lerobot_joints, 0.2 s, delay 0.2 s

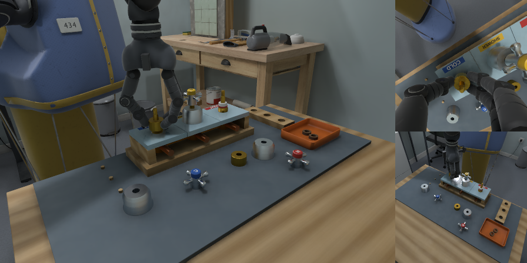R joints 120 39 -115 134 -71 14 149, 554 -162 931, -1 0 -100, 84 54 -1, 24, tips 0 -24 176, 15 21 177, -15 23 177. Torso joints 596. Camera 941 -592 1165, -48 76 -43, 85 52 -3
{"j1.pos": 120.1, "j2.pos": 38.9, "j3.pos": -114.7, "j4.pos": 133.6, "j5.pos": -70.8, "j6.pos": 13.7, "j7.pos": 149.0, "grip.pos": 16, "thumb_x.pos": 0.0, "thumb_y.pos": -24.2, "thumb_z.pos": 175.9, "index_x.pos": 15.2, "index_y.pos": 21.3, "index_z.pos": 177.4, "middle_x.pos": -15.2, "middle_y.pos": 22.5, "middle_z.pos": 177.5, "t1.pos": 596.3}

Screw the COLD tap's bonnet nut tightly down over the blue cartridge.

{"j1.pos": 119.6, "j2.pos": 39.2, "j3.pos": -113.9, "j4.pos": 133.9, "j5.pos": -71.2, "j6.pos": 13.2, "j7.pos": 160.1, "grip.pos": 13, "thumb_x.pos": 0.0, "thumb_y.pos": -24.3, "thumb_z.pos": 175.9, "index_x.pos": 15.2, "index_y.pos": 22.0, "index_z.pos": 177.2, "middle_x.pos": -15.2, "middle_y.pos": 22.6, "middle_z.pos": 177.5, "t1.pos": 596.5}
